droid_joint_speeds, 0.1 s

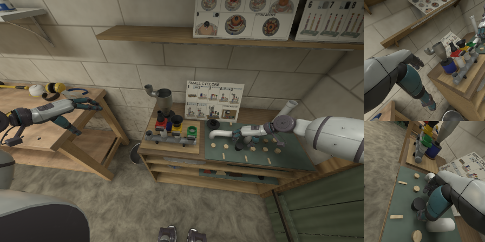R joints 85 69 -107 103 110 -33 -53, 558 -324 93, 1 0 -100, 38 93 0, 65, tips 21 16 153, 30 101 155, 6 101 155. L joints -13 41 46 126 87 -69 -29, 444 482 335, 36 -20 -91, -79 45 -41, 119, tips 21 14 152, 30 -130 154, 6 -130 154. Torso joints 557. Base. Camera 121 9 754, 65 7 -75, 11 -99 0

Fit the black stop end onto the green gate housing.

[-0.15, -0.06, 0.01, -0.07, 0.00, 0.11, -0.08, 0.50, 0.000, 0.026, 0.000, 0.000, -0.026, 0.000, 0.000, -0.025, 0.000, -0.01, -0.01, 0.01, 0.01, 0.01, 0.00, 0.00, 0.00, 0.000, 0.000, 0.000, 0.000, 0.000, 0.000, 0.000, 0.000, 0.000, 0.000, 0.000, 0.000, 0.00]
